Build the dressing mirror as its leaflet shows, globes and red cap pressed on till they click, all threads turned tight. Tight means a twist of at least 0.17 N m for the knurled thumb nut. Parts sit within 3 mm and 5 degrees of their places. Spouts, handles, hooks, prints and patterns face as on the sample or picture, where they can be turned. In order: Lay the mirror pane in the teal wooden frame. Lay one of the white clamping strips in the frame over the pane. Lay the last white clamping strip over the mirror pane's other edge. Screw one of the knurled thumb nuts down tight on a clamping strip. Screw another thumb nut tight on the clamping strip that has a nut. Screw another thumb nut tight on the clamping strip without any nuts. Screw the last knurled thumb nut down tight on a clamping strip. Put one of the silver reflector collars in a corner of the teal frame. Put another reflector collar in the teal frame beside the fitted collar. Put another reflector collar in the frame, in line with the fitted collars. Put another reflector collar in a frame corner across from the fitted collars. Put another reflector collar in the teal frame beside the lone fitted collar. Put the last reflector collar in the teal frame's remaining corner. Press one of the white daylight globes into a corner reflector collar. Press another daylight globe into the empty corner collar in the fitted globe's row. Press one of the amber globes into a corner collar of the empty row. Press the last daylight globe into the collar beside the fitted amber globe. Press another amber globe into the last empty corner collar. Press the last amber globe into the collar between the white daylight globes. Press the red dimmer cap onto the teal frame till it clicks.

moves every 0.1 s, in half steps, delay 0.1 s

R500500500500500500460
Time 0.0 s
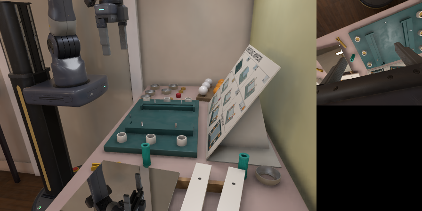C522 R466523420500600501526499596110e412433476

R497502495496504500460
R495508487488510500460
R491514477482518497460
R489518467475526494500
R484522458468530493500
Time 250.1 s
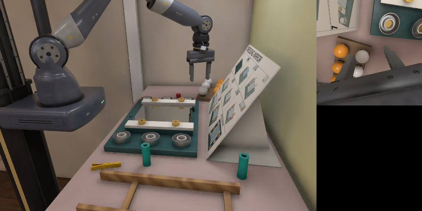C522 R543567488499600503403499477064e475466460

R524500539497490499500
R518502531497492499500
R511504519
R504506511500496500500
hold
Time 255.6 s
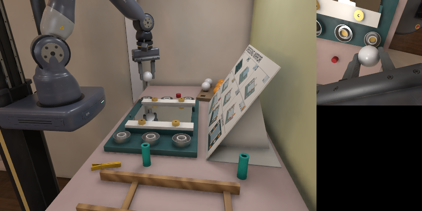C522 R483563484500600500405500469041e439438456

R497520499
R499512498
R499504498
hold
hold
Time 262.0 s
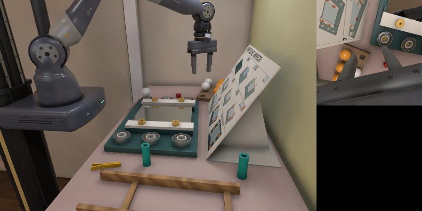C522 R544556475499600500405499468057e470458453

R539500491
R526502494
R514504496
R506504499
hold
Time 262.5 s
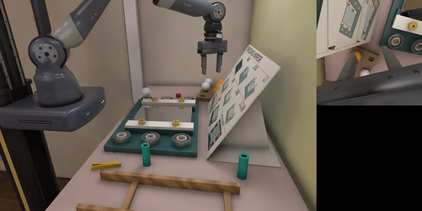C522 R552557473499600501405500468057e477465453

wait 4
R497496499
hold
hold
hold
B500504500
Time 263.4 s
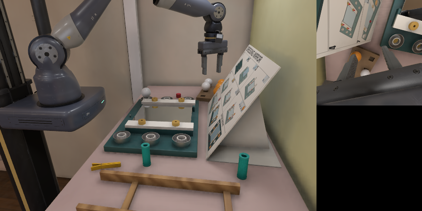C522 R552557473500600500405500468057e477465453

B500514500
B500527500
R498500504 B500540500
B499550500
B499557500
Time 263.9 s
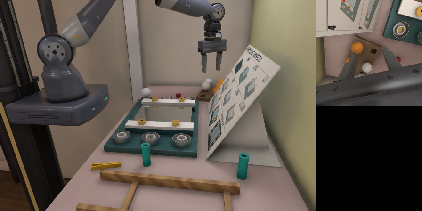C522 R555557486500600501405500468057e479465464

B500562500
B500563500
B500559500
B499553500
B499546500
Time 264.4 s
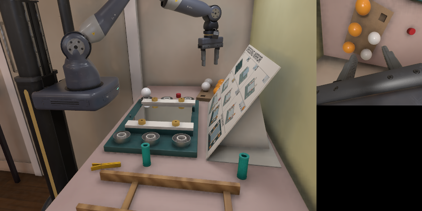C522 R560557516500600500405500468057e485465495

B500535499
B500522500
B500509500
hold
hold
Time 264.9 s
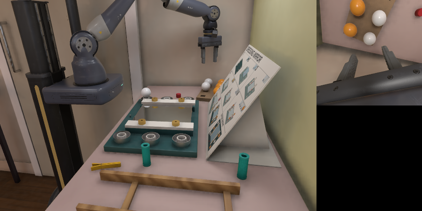C522 R563557531500600500405500468057e487465511

hold
hold
hold
hold
R496518498
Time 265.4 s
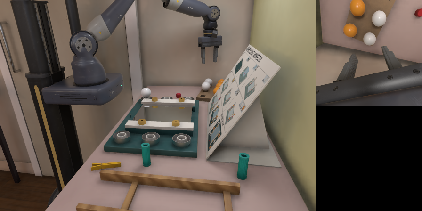C522 R563557531500600500405500468057e488465511

R495540496
R495564496
R498576497500500500500
R499578498
R499572498
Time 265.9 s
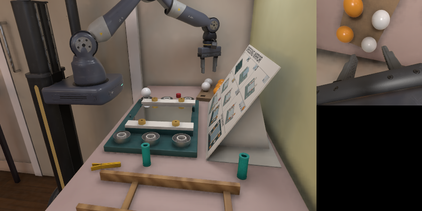C522 R563570531499600500405499468057e491470512

R497560499
R497544499
R497530499
R497520499
R497510499
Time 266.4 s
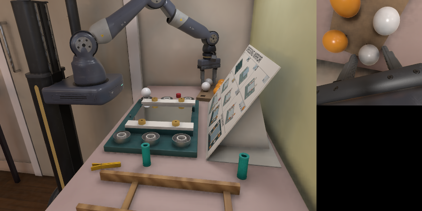C522 R563585531499600500405499469057e496478513

R499502498
hold
hold
R497496499500500500460
R497496499500500500460
R497498499500500500460
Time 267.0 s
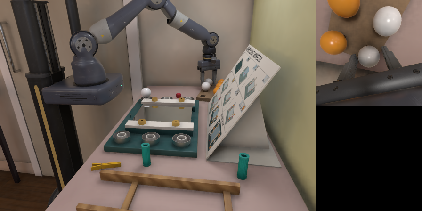C522 R563586531499600500405499469052e496479513

R499498498500500500460
R499498498500500500490
R497498499500500500490
R496496498500500500490
R496478498
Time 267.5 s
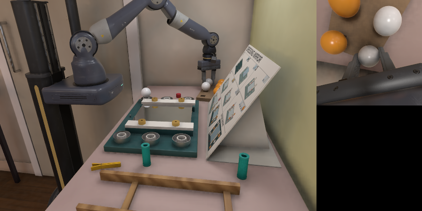C522 R563586531499600500405499469042e496479513

R499454498
R497430499
R497414499
R491398501
R481392500
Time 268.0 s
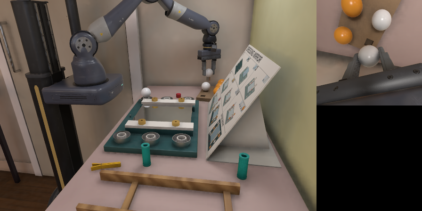C522 R563570531499600500405499468042e492471512

R452422487500502500500
R427462464500506500500
R424486431500508500500
R434494405500508500500
R441498389500508500500
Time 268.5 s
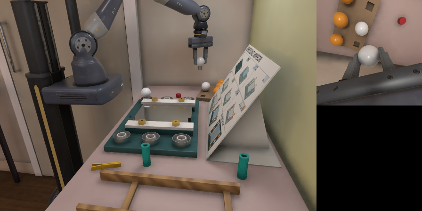C522 R548556521500600500404500473042e479455507

R446500390500508500500
R451500394498508501500
R455500401498508501500
R459504408498508501500
R461508416500508500500
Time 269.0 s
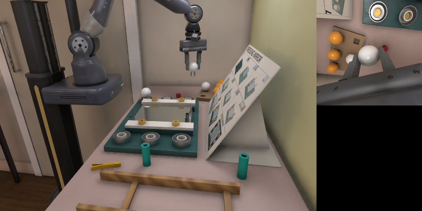C522 R535557493500600500402500480042e469446494

R467514429500506500500
R472520438500504500500
R478526452498504501500
R483532464
R490532480
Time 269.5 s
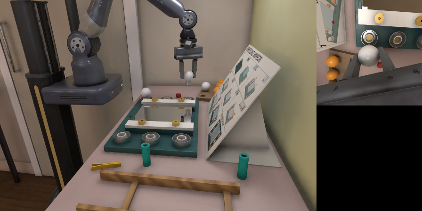C522 R528562476499600500401499485042e467445486

R495530491
R498524497
R499516498
hold
R497500499
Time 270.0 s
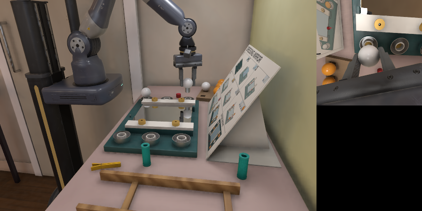C522 R527569474499600500401499485042e471448484

hold
hold
R502514503
R502530508
R502534508
R500530504
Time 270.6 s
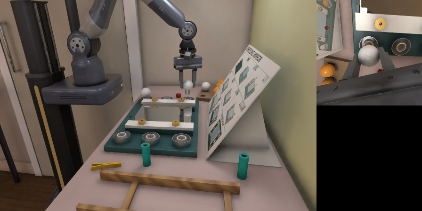C522 R528572475499600500401499485042e473450484

R500524500
R499520498
R497516499
R498518501
R498522501
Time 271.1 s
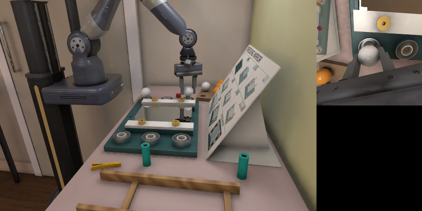C522 R528579475499600500401499485042e477453483

R497524499
R498530501
R498536501
R498534501
R498532501
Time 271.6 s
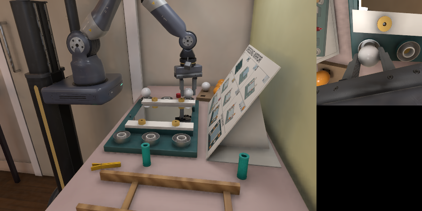C522 R528580475500600499401500485042e479454483

R498522501
R498514501
R498512501
hold
hold
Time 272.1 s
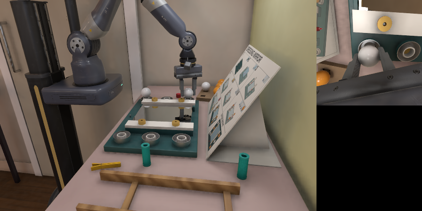C522 R528581475500600499401500485042e478454483

R498504501
R497496499
hold
hold
R497494499500500500516
hold
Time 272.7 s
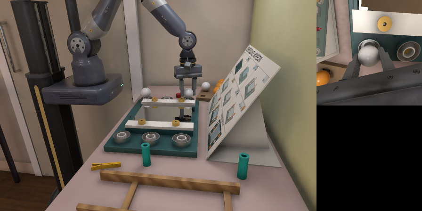C522 R528581475500600500401500485042e478454483

hold
R500500500501500502500
R500496500
R497476499
R497454502
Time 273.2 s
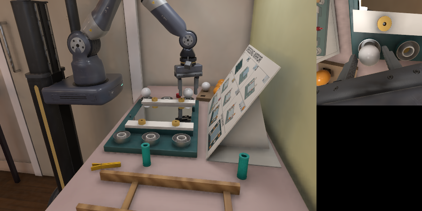C522 R528579475499600500401499485058e478453483

R502432515
R512424535
R528446570
R547472598
R568492602
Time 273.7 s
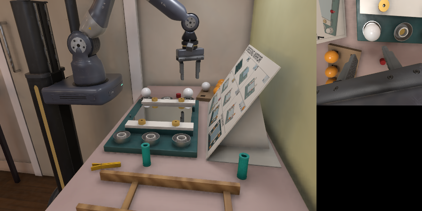C522 R532564486499600500401499485058e471447489

R586498593
R594500579
R594500572
R591500562
R581500554
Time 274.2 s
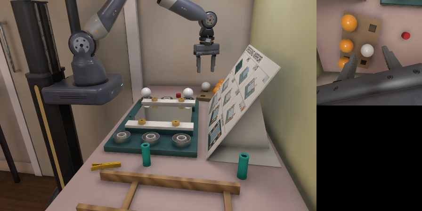C522 R556563509499600500401499485058e484458500

R573502547
R565502543
R556504534
R548508530
R537512522
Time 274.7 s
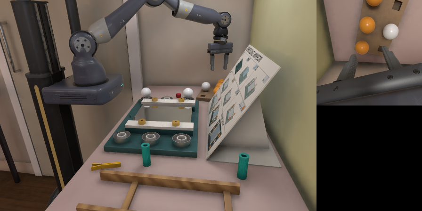C522 R573564521499600500401499485058e496475507

R526514517
R515514510
R504514502
hold
hold
